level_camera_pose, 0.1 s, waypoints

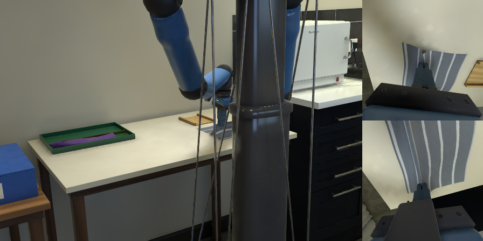R 335 508 1911, -5 100 9, -45 -10 89, 2. L 159 509 1825, -4 99 9, -45 -10 89, 2. Base. Camera 568, -1 26 97, 100 4 0
R584627728495600509455490589002 L540627706496599509455490589002 B500500500

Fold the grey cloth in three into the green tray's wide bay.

R582621729493599513456485588000 L538621708493599514455485588000 B499500500
